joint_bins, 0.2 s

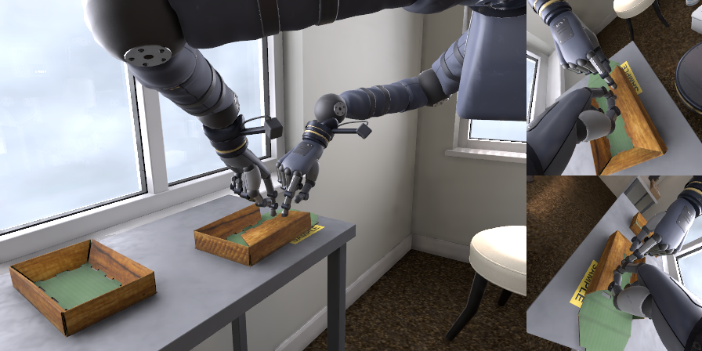R joints 50 40 -76 106 66 -48 -24, 452 -47 829, 12 0 -99, 14 99 1, 0, tips 33 78 95, 28 110 121, 5 40 64, -10 37 59, -22 38 55. L joints 80 41 -106 101 89 -45 -31, 469 105 849, 3 17 -98, -5 98 17, 0, tips 33 -78 95, 30 -107 122, 5 -40 64, -10 -37 59, -22 -38 54. Torso joints 723. Camera 18 675 1115, 57 -78 -25, -81 -58 -4

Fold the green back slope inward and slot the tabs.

128 128 128 127 129 128 127 0 128 128 128 129 127 128 128 128 128 128 128 128 128 128 128 122 142 119 162 83 146 164 0 128 128 128 128 128 128 128 128 128 128 128 128 128 128 128 128
